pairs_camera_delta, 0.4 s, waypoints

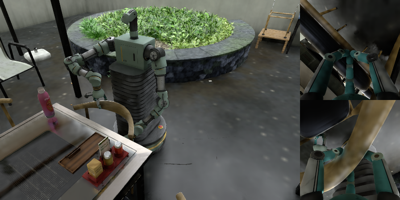R -387 41 1575, 2 82 57, -2 -57 82, 28, tips 0 -27 145, 15 13 144, -15 12 144. L -245 401 1602, -66 75 6, 57 43 70, 0, tips 0 10 145, 9 -3 147, -3 -3 143. Base. Camera 1660, -1 -82 -57

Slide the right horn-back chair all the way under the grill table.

R: position x=-2 y=+0 z=-2 rotation rx=-0.1 ry=-0.1 rz=+0.4 grip=-15 thumb thumb_x=+0 thumb_y=+24 thumb_z=-11 index index_x=+0 index_y=-20 index_z=-5 middle middle_x=+4 middle_y=-19 middle_z=-6 | L: position x=-2 y=-1 z=-5 rotation rx=-0.1 ry=+0.0 rz=+0.3 thumb thumb_x=+0 thumb_y=-3 thumb_z=-1 index index_x=-5 index_y=+1 index_z=-2 middle middle_x=-3 middle_y=-5 middle_z=+2 | base forward=-2 left=+0 turn_left=+0.0
